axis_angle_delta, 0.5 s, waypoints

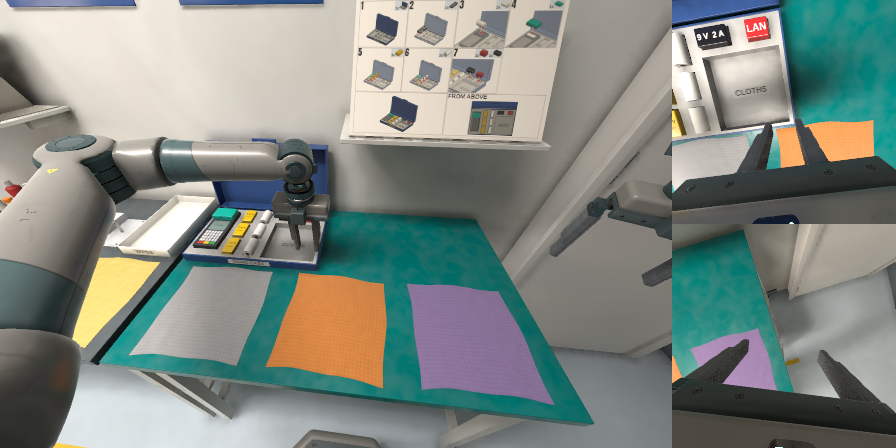R 479 -472 209, 15 -7 -99, -42 -91 0, 128. L 575 135 93, 7 0 -100, 0 -100 0, 42. Base. Head 6 40. Camera 139 8 550, 76 8 -65, 11 -99 0

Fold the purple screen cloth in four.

right position: -0.2 -0.1 0.1; rotation: 0.31 -0.95 -0.02 0.1
left position: -0.2 -0.1 0.1; rotation: -0.45 0.89 0.00 0.2
base: -4.7 -5.1 0.0
head: -0.1 -0.1
